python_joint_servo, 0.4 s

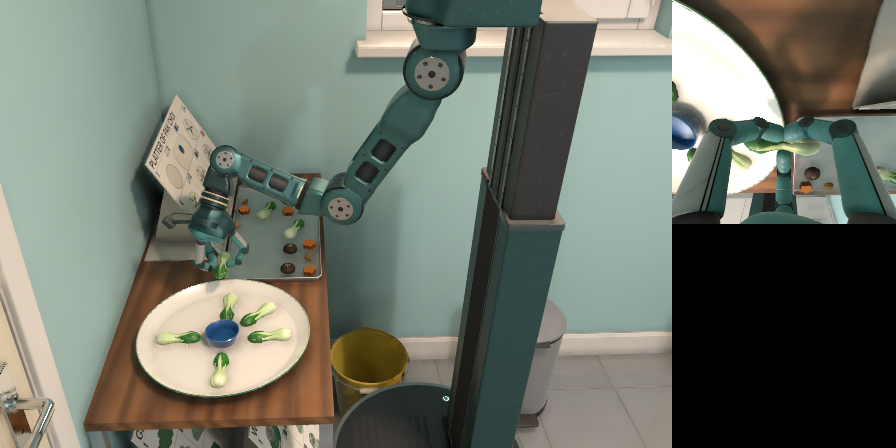R joints 15 22 87 38 -95 113, 522 -49 64, 1 -1 -100, -50 -87 0, 13, tips 0 -7 136, 6 4 137, -26 15 137. Torso joints 690. Base. Camera 300 1148 935, -3 -84 -54, -100 3 1
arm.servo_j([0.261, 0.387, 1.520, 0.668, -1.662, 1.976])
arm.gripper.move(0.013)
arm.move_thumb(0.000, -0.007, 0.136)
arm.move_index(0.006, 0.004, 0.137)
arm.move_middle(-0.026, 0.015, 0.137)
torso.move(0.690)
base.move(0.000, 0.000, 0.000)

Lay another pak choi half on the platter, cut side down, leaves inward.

arm.servo_j([0.098, 0.549, 1.237, 0.719, -1.812, 1.613])
arm.gripper.move(0.000)
arm.move_thumb(0.000, -0.005, 0.134)
arm.move_index(0.000, 0.001, 0.133)
arm.move_middle(-0.019, 0.011, 0.133)
